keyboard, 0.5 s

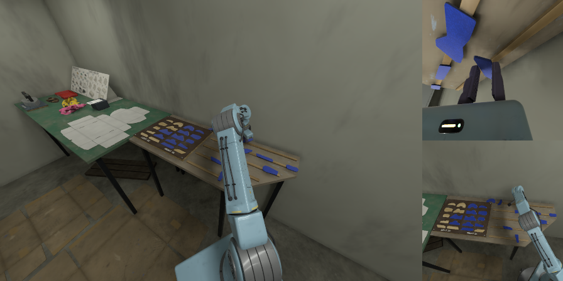R 221 563 744, 23 97 5, -33 3 94, 23. Head -26 38. Camera 620, 0 62 79, 100 0 0

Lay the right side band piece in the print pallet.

> a123 r11 s32 k4 q39 j5 x3
